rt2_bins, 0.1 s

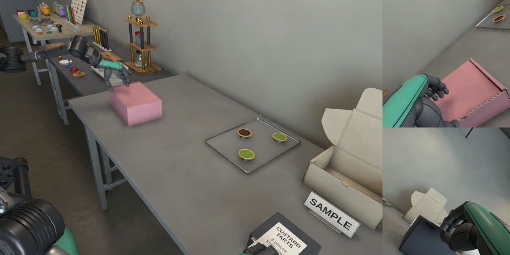R 562 -650 73, 89 8 -46, 46 5 89, 0, tips 15 45 123, 21 60 125, 4 61 125, -13 59 121, -28 58 109. L 556 200 134, 15 0 -99, -99 -1 -15, 55, tips 15 -12 124, 21 -82 125, 4 -82 125, -12 -82 122, -28 -84 109. Base. Camera 241 -810 594, 48 69 -54, 84 -54 5

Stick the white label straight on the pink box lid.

0 127 128 133 128 128 128 255 128 129 128 128 127 127 128 128 128 128 128 128 128 127 128 128 128 128 128 128 128 110 128 128 128 128 128 128 128 128 128 128 128 128 128 128 128 128 128 128
